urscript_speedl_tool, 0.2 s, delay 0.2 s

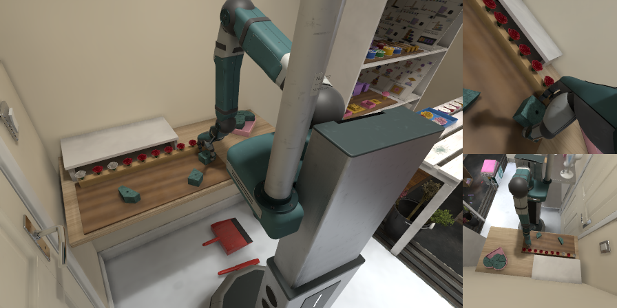R -72 688 876, 5 100 4, -68 0 73, 43, tips 15 7 125, 15 87 126, 6 43 74. Base. Camera 734, 3 61 79, 100 -6 0

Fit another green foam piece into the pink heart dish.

speedl(in_tool([0.000, 0.000, 0.000, 0.00, 0.00, 0.00]), a=5)
rq_move(196)
set_thumb([0.000, 0.027, 0.001])
set_index([0.000, -0.011, 0.001])
set_middle([0.000, 0.000, 0.000])
set_base([0.000, 0.000, 0.00])
